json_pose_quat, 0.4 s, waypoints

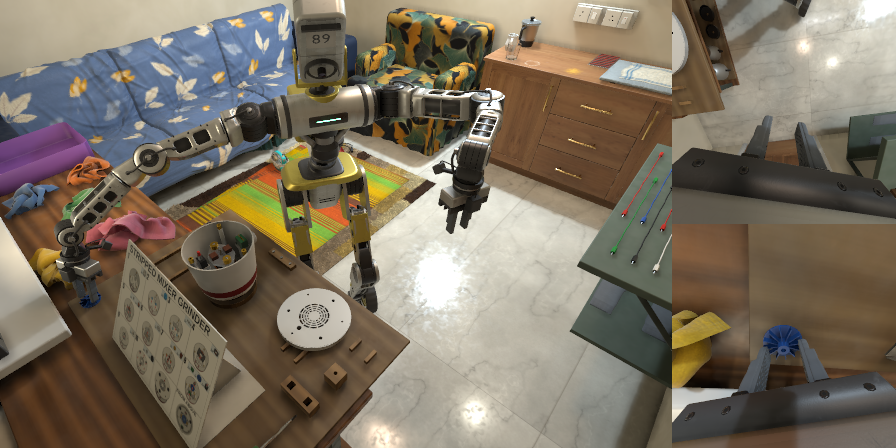R 264 -785 37, 21 -15 -97, 59 81 0, 40. L 508 232 249, 0 0 -100, -17 99 0, 33. Base. Camera 1150 -238 927, -73 17 -67, 26 97 -3
{"right": {"position": [0.264, -0.785, 0.037], "rotation": [0.124, 0.307, 0.943, -0.041], "gripper": 0.040}, "left": {"position": [0.508, 0.232, 0.249], "rotation": [0.002, -0.087, 0.996, -0.002], "gripper": 0.033}, "base": [0.000, 0.000, 0.000]}

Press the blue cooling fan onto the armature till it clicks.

{"right": {"position": [0.265, -0.786, 0.036], "rotation": [0.120, 0.308, 0.943, -0.038], "gripper": 0.000}}
